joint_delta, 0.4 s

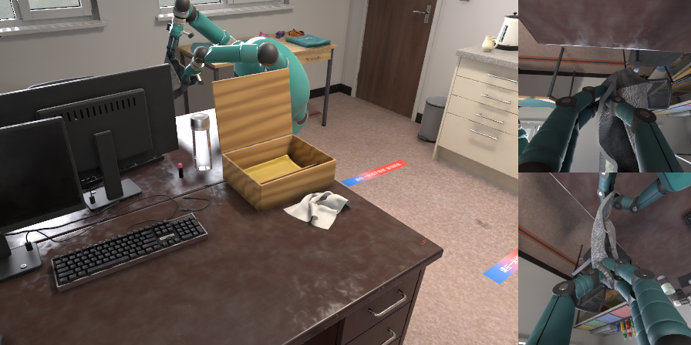R joints 160 37 -90 67 110 -107 12, 538 -18 340, 23 -21 -95, 65 76 -1, 0, tips 0 -5 146, 12 5 147, -12 4 148. L joints 145 78 -102 109 -35 47 42, 494 44 212, 1 -71 -70, 100 0 1, 0, tips 0 5 146, 12 -4 148, -12 -4 148. Torso joints 324. Base. Camera 1264 1796 810, -48 -71 -51, -83 56 1

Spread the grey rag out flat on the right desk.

R475521527525477533385501t500516492i500487494m500484492 L533493490439472601510501t500482490i500515492m500515493
